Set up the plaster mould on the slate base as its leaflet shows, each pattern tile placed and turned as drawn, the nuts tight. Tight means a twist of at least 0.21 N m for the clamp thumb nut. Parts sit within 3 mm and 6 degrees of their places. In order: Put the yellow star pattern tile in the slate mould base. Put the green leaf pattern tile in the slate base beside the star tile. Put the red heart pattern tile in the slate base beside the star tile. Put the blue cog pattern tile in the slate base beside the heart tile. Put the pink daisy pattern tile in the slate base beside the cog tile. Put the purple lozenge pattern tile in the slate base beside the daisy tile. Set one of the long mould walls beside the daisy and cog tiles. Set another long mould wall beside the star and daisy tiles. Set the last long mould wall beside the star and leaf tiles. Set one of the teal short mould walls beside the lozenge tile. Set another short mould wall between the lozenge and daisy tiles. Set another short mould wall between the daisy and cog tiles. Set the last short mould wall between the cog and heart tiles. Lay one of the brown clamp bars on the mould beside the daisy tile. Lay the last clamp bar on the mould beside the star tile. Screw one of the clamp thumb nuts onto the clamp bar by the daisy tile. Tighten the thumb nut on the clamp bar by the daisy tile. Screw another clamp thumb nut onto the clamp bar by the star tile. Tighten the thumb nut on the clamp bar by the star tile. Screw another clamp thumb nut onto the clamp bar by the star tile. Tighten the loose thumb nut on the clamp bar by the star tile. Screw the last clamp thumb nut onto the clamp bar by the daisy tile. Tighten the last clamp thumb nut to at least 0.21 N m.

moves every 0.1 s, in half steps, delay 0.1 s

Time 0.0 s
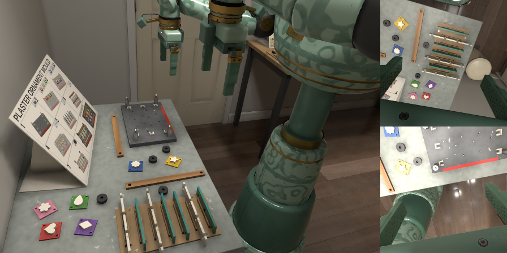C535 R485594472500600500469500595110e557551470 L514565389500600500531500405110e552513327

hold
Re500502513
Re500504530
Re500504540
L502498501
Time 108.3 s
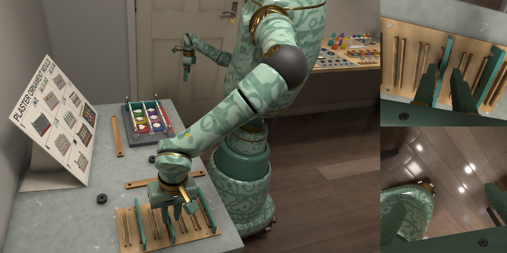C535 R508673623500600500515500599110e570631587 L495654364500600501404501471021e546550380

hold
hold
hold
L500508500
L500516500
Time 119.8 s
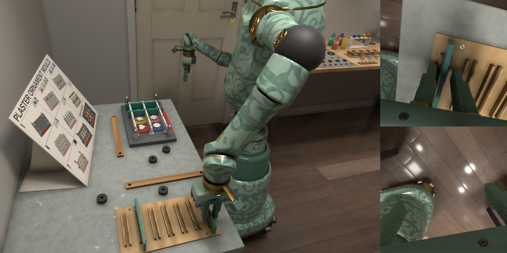C535 R508673623500600500515500599110e570631587 L522661372501600500404501471021e551540380

hold
hold
hold
hold
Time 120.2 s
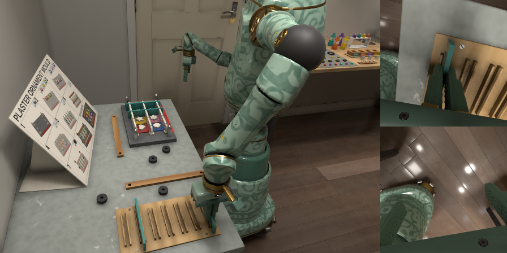C535 R508673623500600500515500599110e570631587 L522661372501600500404501471005e551540380

L500496500
L500484500
L500464503
L494434511500506503500
L485414526502514501500
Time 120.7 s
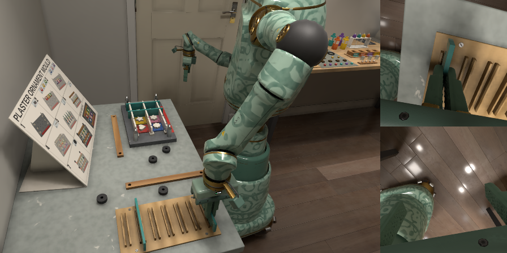C535 R508673623500600500515500599110e570631587 L522657372501600500404501471005e552537381

L470422555501524498500
L456444580501534498500e503472510
L447470595500542500500e490502500
L444490603502546501500
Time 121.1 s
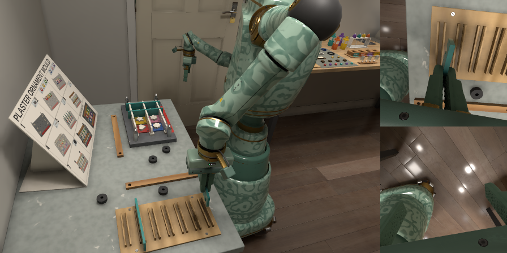C535 R508673623500600500515500599110e570631587 L515641383501600500401500488005e555526384

L443500607503546500500
L443500605500546500500
L441500603500546500500
L440500605502546501500
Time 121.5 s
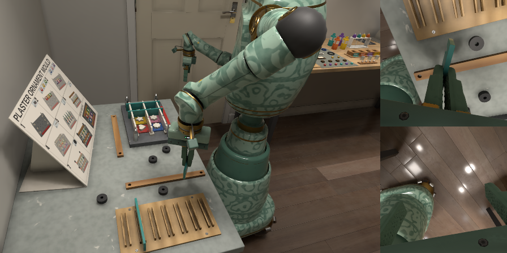C535 R508673623500600500515500599110e570631587 L503640405501600500403501523005e549535381

L443500605502546501500
L444500603502546501500
L442500602500546500500e445650539
L442500602499546502500
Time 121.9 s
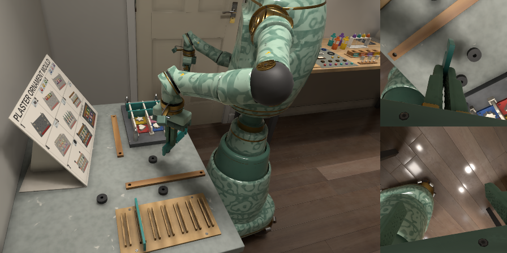C535 R508673623500600500515500599110e570631587 L490640428501600500416500555005e541564382

L441500606499546502500
L443500605499546502500
L443500605500546503500
L444500603502544501500
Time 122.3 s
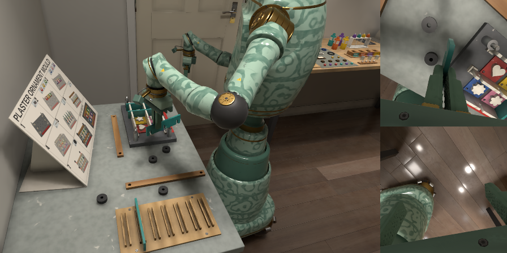C535 R508673623500600500515500599110e570631587 L477640451501600499440501580005e524588396

L446504600500540500500
L450508595500532500500
L460518575502520501500
L470526555500510503500
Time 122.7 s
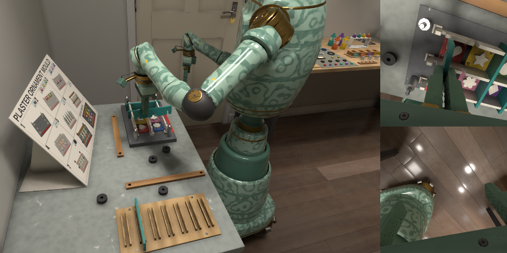C535 R508673623500600500515500599110e570631587 L465641472501600499466501594005e508596416

L485528529500504503500
L497524508e507522513
L501516498
hold
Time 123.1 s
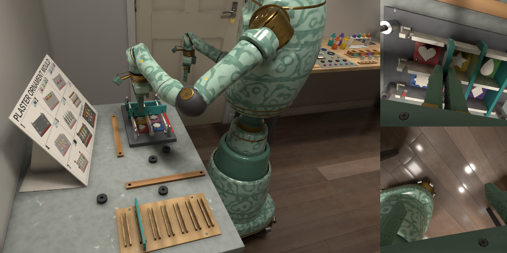C535 R508673623500600500515500599110e570631587 L460646480500600500471500596005e506600425

L501500498
hold
hold
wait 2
L501502498
